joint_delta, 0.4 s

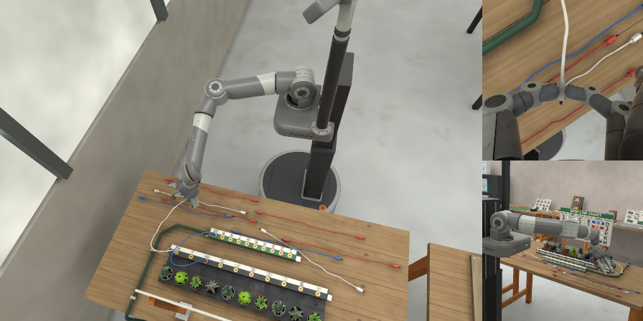R joints -11 89 75 81 100 -84 -22, 540 521 109, 29 10 -95, 77 -61 17, 6, tips 0 -16 158, 30 109 169, 0 13 160, -30 113 167. Torso joints 903. Base. Camera -3 1033 1547, 19 -47 -86, -97 -23 -9

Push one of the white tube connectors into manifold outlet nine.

R482391480674388456792494t500512494i500497501m500481489r500494503 T502 B500500500
